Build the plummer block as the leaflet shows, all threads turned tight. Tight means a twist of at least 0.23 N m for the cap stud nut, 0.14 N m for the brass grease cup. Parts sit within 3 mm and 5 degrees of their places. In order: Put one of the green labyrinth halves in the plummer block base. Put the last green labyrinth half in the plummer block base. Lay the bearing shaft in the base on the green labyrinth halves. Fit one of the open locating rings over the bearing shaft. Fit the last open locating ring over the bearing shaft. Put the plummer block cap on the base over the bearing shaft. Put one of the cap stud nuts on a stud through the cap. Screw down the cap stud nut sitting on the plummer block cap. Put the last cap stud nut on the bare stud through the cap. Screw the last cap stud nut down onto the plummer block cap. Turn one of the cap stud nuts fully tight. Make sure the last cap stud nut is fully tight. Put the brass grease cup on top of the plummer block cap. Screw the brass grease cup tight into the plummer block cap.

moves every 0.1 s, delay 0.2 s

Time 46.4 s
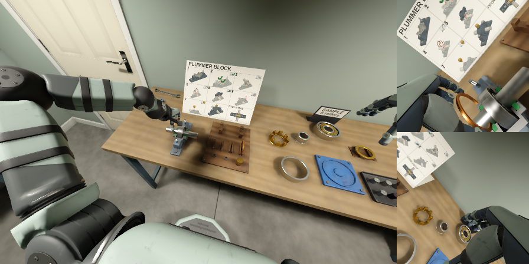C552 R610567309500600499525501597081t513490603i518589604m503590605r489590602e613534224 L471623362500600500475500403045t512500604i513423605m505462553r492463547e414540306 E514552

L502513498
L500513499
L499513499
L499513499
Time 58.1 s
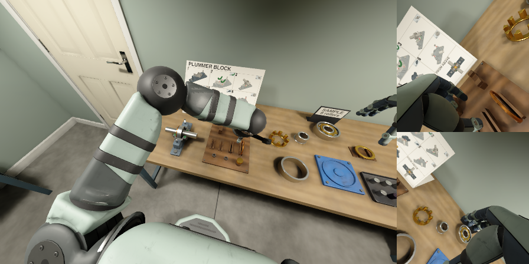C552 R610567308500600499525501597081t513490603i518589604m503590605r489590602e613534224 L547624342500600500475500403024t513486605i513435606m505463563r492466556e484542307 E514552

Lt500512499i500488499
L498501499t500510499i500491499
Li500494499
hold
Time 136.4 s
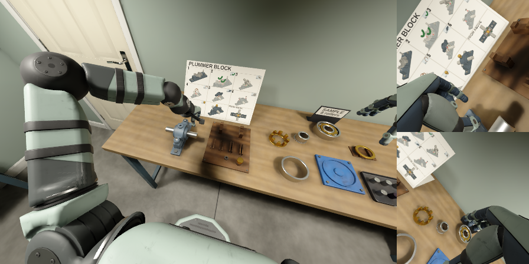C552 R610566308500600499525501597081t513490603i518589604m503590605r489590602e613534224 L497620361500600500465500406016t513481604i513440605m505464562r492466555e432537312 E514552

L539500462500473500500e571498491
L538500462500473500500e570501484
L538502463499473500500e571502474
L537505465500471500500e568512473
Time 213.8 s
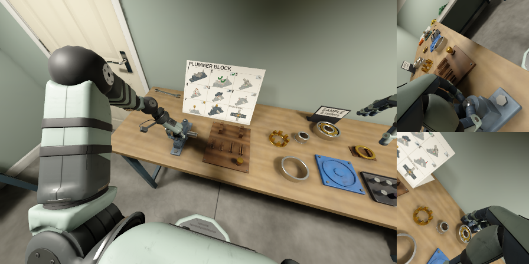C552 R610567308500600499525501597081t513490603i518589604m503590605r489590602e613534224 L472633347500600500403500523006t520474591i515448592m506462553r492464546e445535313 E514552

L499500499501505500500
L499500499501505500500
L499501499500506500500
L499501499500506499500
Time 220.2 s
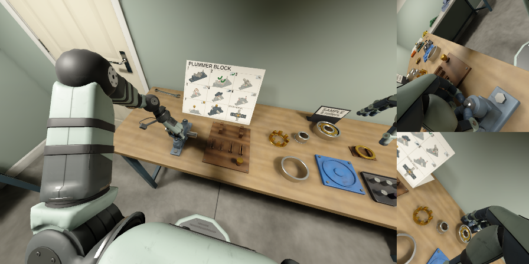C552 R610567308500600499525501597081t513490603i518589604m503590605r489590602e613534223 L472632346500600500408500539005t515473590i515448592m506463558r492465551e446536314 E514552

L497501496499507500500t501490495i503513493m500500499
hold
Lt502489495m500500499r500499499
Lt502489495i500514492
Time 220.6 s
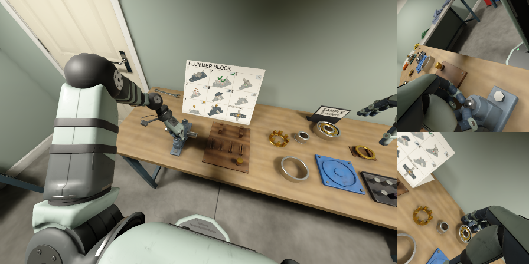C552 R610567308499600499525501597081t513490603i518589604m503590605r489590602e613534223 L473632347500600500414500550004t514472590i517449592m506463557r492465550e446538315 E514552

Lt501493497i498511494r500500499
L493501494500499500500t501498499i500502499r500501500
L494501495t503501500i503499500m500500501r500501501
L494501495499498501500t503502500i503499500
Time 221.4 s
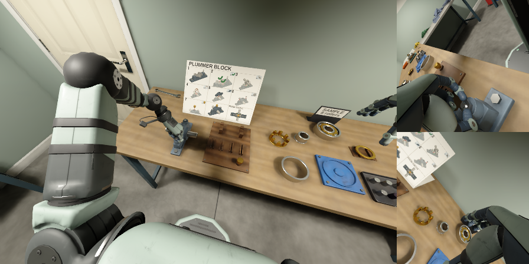C552 R610566308500600499524501597081t513490603i518589604m503590605r489590602e613534224 L472633346500600500413500548006t514474590i518447593m506463557r492466550e447538315 E514552

L499497499t500506501i498494500m500500504r500501503
Lt500504500i496497500r500501504
Li497499500m500500503
L500499499i498500500m500500502r500500502
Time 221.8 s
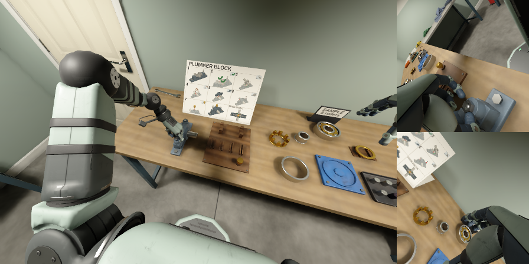C552 R610567308500600499525501597081t513490603i518589604m503590605r489590602e613534223 L472632345500600500412500547015t514480591i518441592m506463559r492466553e446537314 E514552

Li498500500
L499499499500497500500t501498500i499502500
L499500499500488500500t501497499i500503499
L499500499500479501500t501500500i500501500
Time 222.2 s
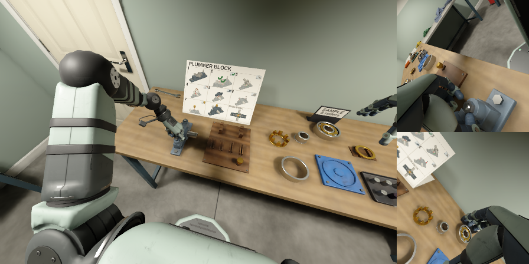C552 R610567308500600499525501597081t513490603i518589604m503590605r489590602e613534224 L472631345500600500412500547016t514480590i514441592m506463562r492466555e446537314 E514552

L499500499500475501500t500499499i500502499
L500500499501475500500t500494499i501506498m500500498r500500499
L500500500501475500500t500499500i500501500m500500501r500500501
L499500500500477500500t500497500i500503500m499500500r499500500
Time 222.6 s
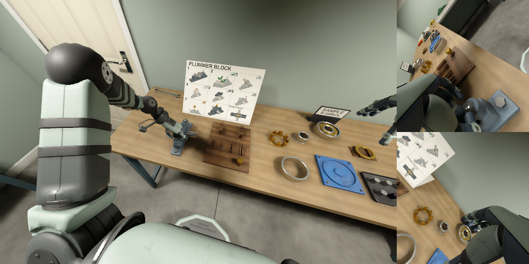C552 R610567308500600499525501597081t513490603i518589604m503590605r489590602e613534224 L472632345500600500402500519013t515479590i514443591m506463562r492466555e445533312 E514552

L499502499500482500500t500503501i500498501m500500501r500500501
L499503499500489500500t500499501i500503501
L499502499500495500500t500497501i500504501
Lt500496500
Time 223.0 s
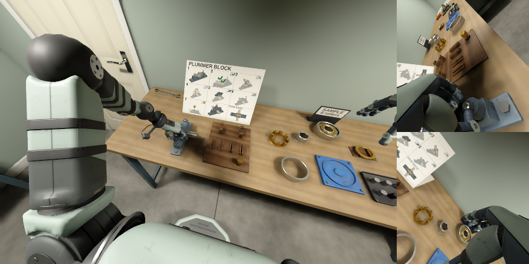C552 R610567309500600499525501597081t513490603i518589604m503590605r489590602e613534224 L472632346500600500401500489010t515477590i515445591m505463562r492466555e444529309 E514552

Lt500496500i500500499
L499500499500502500500i500499500
L499500499500507500500t501495497i502508496m500500499r500500499
L500500500500511500500t501494496i502510496m500500498r500500498
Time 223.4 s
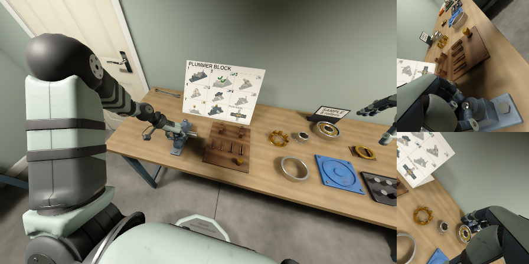C552 R610567309500600499525501597081t513490603i518589604m503590605r489590602e613534224 L472633346500600500401500487006t514474591i515447592m506463562r492466556e444529309 E514552

L500500500500513500500m500500497r500500497
L499500499500514500500t500493497i501509496
L499500499500514500500t499492496i501509496m500500497r500500498
L499500500500513499500t499491496i502510495r500499498
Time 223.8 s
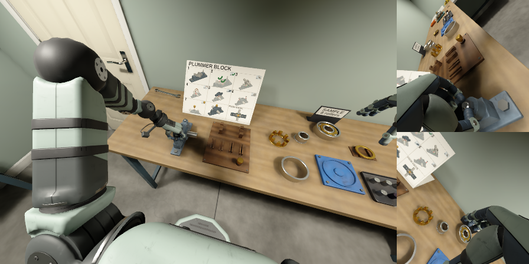C552 R610567308500600499525501597081t513490603i518589604m503590605r489590602e613534224 L472633346500600500400500500006t516474590i515449591m506463560r492466554e445531310 E514552

L499500500500513499500
L499500500500514500500t498490495i502511494m500500499r500499498
L499500499500514500500
L499500499501512500500t497488494i502513493m500500499
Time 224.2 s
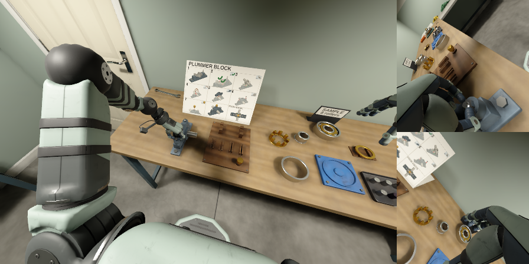C552 R610567308500600499525501597081t513490603i518589604m503590605r489590602e613534224 L472633346500600500402500522006t518474591i515448592m506463557r492465551e445534312 E514552

hold
L498501499500503500500t496487493i503514492m500500499r500500499
hold
Lt496486492i504516491m500500499
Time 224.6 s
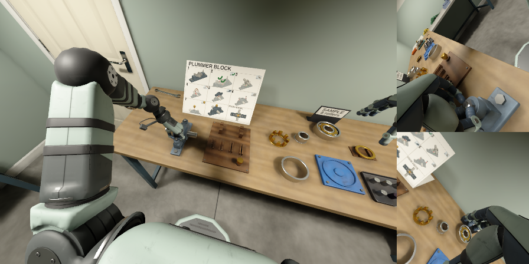C552 R610567308500600499525501597081t513490603i518589604m503590605r489590602e613534224 L472632346500600500406500534006t519474591i515448592m506463556r492465550e446536313 E514552

Lt497490495i502511494
L498501498500499500500t499498499i500503499
Lt500501500i500499500m500500501
L498501498500499500500
L498500498500498500500t500502500i500499500
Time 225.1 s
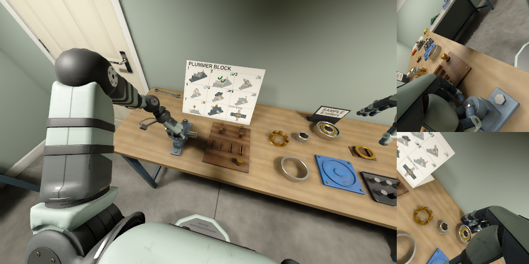C552 R610567308500600499525501597081t513490603i518589604m503590605r489590602e613534224 L472632346500600500406500534006t519474591i515448592m506463555r492465549e446536313 E514552

L498498498t500502500i500499500
L498496498500499500500t500504500i500496500
L499496499t498506501i499493499m500500502r500501503
L499496499t497504500m500500504r500501504
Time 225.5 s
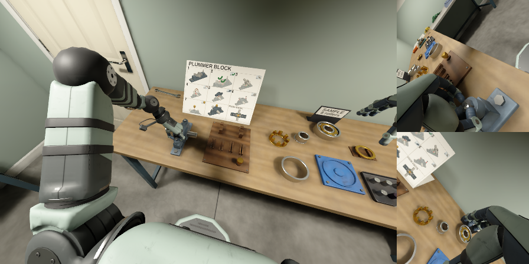C552 R610567308500600499525501597081t513490603i518589604m503590605r489590602e613534223 L472632346500600500405500532009t519476591i514446592m506463556r492465549e446535313 E514552

Lt496502500i499497499m500500504r500501505
Lm500500504
Lt498500500i500501500r500500502
hold
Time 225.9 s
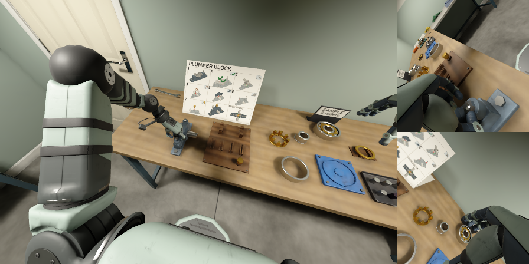C552 R610567308500600499525501597081t513490603i518589604m503590605r489590602e613534224 L472631346499600500405500531016t516480591i514440591m506463560r492466553e446534312 E514552

Lr500500501
hold
L500499499
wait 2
L502489498
L503480497
L502484497e487489491
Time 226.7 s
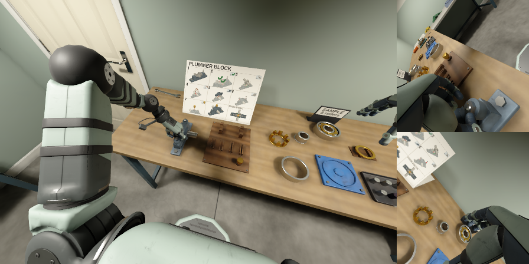C552 R610567308500600499525501597081t513490603i518589604m503590605r489590602e613534224 L472631346500600500405500531016t514480591i514441591m506463562r492466555e446534312 E514552

L500494499e475495494
L499499500e470500496
Le471503496
Le471505496
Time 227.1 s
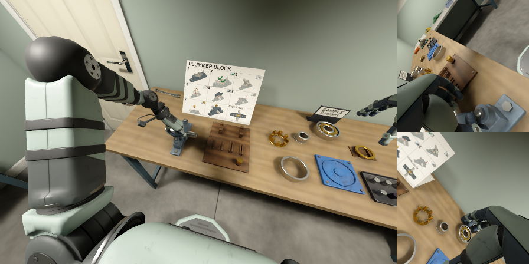C552 R610567308500600499525501597081t513490603i518589604m503590605r489590602e613534224 L473626345499600500405500531016t514480591i514441591m506463562r492466555e441530309 E514552

L500499499501500500500e472507497
L500498499e474508497
Le475511498
Le477514500
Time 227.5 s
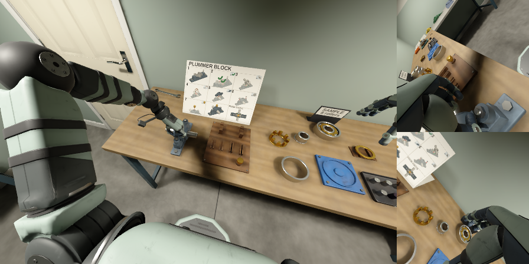C552 R610567308500600499524501597081t513490603i518589604m503590605r489590602e613534224 L473626345500600500405500531016t514480591i514441591m506463562r492466555e429532307 E514552

Le478516501
Le480518501
Le482519502
L500499499500499500500t499501500i500499500e484519502
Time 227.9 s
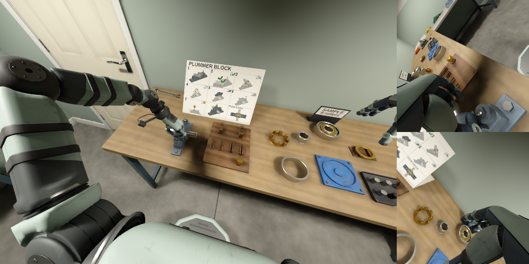C552 R610567309500600499524501597081t513490603i518589604m503590605r489590602e613534224 L474626345500600500405500531016t514480591i514441591m506463562r492466555e419537307 E514552

L512497495500490500500t499504500i500496500e488512500
L529496490500478500500t499507500i499494500
L543495485500469500500
L549497482500465500500
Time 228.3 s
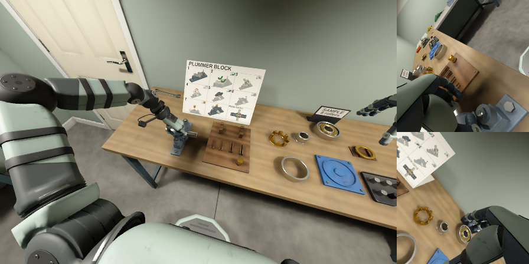C552 R610567308500600499525501597081t513490603i518589604m503590605r489590602e613534224 L475625345500600500404500526017t514481591i514439591m506463562r492466555e412544306 E514552

L552499482500465500500
L553500482500465500500
L552500483500464500500
L551500483500464500500e568482511
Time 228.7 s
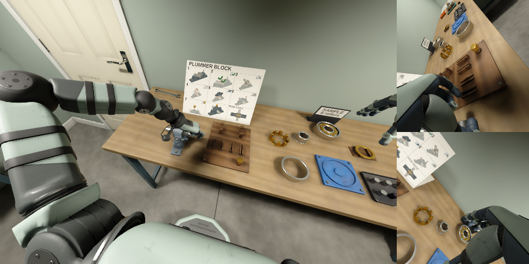C552 R610567309500600499525501597081t513490603i518589604m503590605r489590602e613534224 L495624339499600500402499479026t513487591i513435591m506463562r492466555e416542308 E514552

L552500482500464500500e581482504
L552500482500464499500
L552499483500464500500
L551500483500465500500e590501476
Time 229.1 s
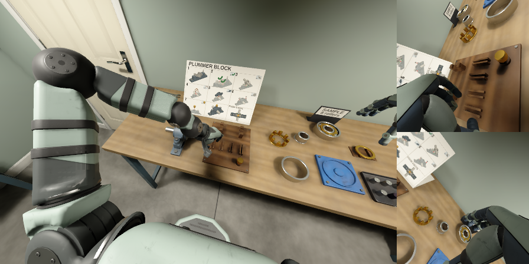C552 R610567309500600499525501597081t513490603i518589604m503590605r489590602e613534224 L517625332499600500425499434026t513487591i513435591m506463562r492466555e443534312 E514552

L548504483500466500500e581514476
L542510485500469500500e569526478
L527517489501479500500e547530489
L510523494501491499500e524527500
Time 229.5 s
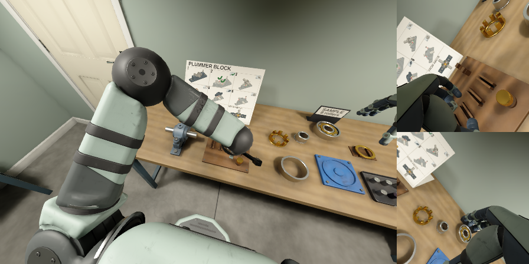C552 R610567309500600499525501597081t513490603i518589604m503590605r489590602e613534224 L536624326499600500460499408026t513487591i513435591m506463562r492466555e479534304 E514552

L500519499
hold
hold
hold
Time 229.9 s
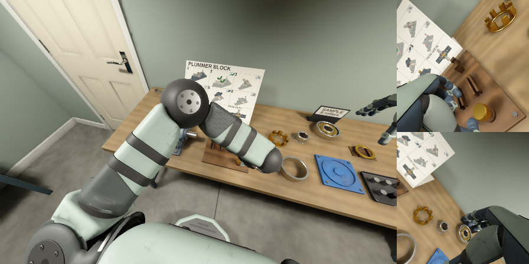C552 R609567309500600499525501597081t513490603i518589604m503590605r489590602e612534224 L546633323500600500484500401026t513487591i513435591m506463562r492466555e492544302 E514552

L499505499t500499500i500501500
L498512500
L498518500t500496499i501504499m500500499r500500499
L498520500t500499500i500501500m499500500r499500500e504518506
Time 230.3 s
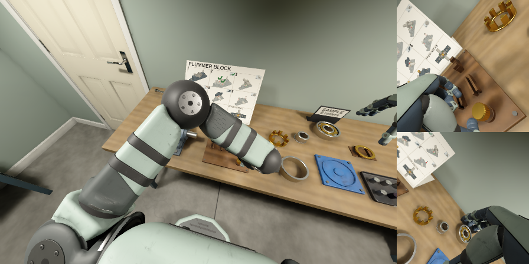C552 R609567309500600499525501597081t513490603i518589604m503590605r489590602e613534224 L546634323500600500484500401026t513487591i513435591m506463562r492466555e493544302 E514552

L499517499t500497499i500503499r500500499e502519508
L499512499t500501500i500499500m500500501r500500501e501516507
L499505499500500500500t500500501
Lt500501501i500499501
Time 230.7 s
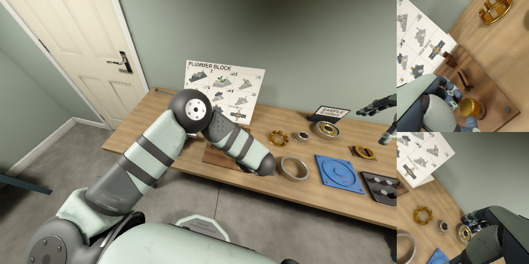C552 R609567309500600499525501597081t513490603i518589604m503590605r489590602e612534224 L546642323500600500484500401022t513485590i514437591m505463562r491466555e494551304 E514552

hold
Lt500499500i500501501
Lt500495499i500505500
Lt501495500
Lt501495500i501505500
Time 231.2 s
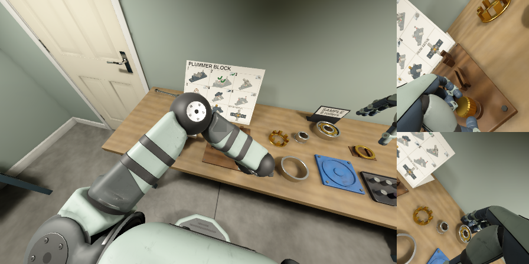C552 R609567309500600499525501597081t513490603i518589604m503590605r489590602e613534224 L546643323500600500484500401022t513485591i514437592m505463563r492466556e494553305 E514552

Li501505500
Li500505500
Lt500502499i500501499
Lt500498498i501504498m500500498r500500498
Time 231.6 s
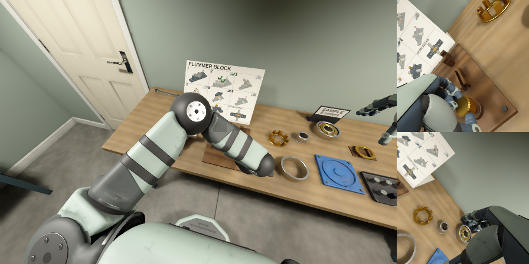C552 R609567309500600499525501597081t513490603i518589604m503590605r489590602e613534224 L546643323500600500484500401015t514480591i514442592m505463563r492466556e494553305 E514552

Lt500494498i501506497m500500497
Lt500493498i501507497r500500497
Lt500492498i501508497m500500497
Lm500500497r500500498
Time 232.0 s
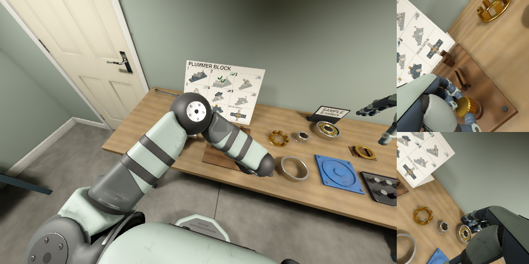C552 R609567309500600499525501597081t513490603i518589604m503590605r489590602e613534224 L546643323500600500484500401014t514480590i515444591m505463560r492466554e494553305 E514552

Lr500500498
Lt501492497m500500497r500500498
Li502509497r500500498
L498498500
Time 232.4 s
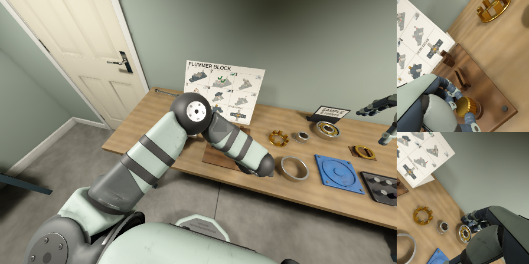C552 R609567309500600499525501597081t513490603i518589604m503590605r489590602e613534224 L546643323500600500484500401013t514479591i514444591m505463557r492466552e494553305 E514552

L498489500m500500498r500500498
L499476499
L499461499
L496451500m500499498r500499498
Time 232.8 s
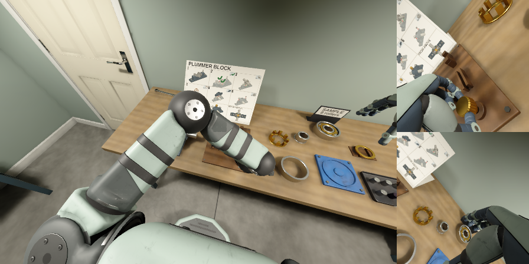C552 R609567309500600499525501597081t513490603i518589604m503590605r489590602e612534224 L545641323500600500484500401013t514479591i515444592m506463555r492466550e494552305 E514552

L488450506500497500500e481464491
L477456511500493500500e480463488
L465470518500485501500e481470489
L457484522500478501500r500499499e485478491
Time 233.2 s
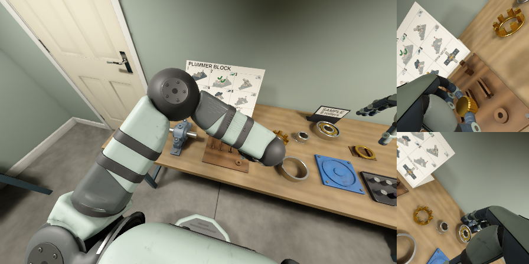C552 R609567309500600499525501597081t513490603i518589604m503590605r489590602e612534224 L543622325500600500487500401014t514479591i515444592m506462553r492465548e488539302 E514552

L453494525500476500500e485487497
L451497526500476500500e485489499
L450499526500477500500e485494504
L451499526500478501500e484497507
